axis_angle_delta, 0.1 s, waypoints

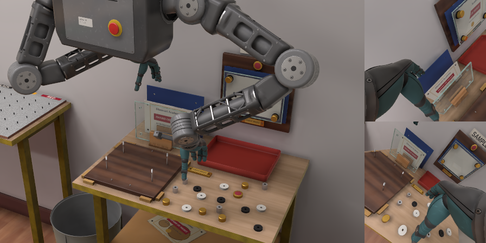R 15 -252 147, 1 -1 -100, 99 17 1, 96, tips 15 -12 123, 21 106 124, 4 106 125, -13 107 122. L 278 81 259, 0 1 -100, -98 18 0, 96, tips 15 12 123, 21 -106 124, 4 -106 125, -13 -107 122. Base. Camera -1154 -886 1025, 77 44 -47, 50 -87 1

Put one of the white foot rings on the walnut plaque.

right position: -0.1 0.0 0.0; rotation: -0.09 -0.32 -0.94 0.2; index: 0.0 0.0 0.0
left position: 0.0 0.1 0.0; rotation: 0.83 0.56 -0.03 0.1
base: -0.1 -0.6 3.0
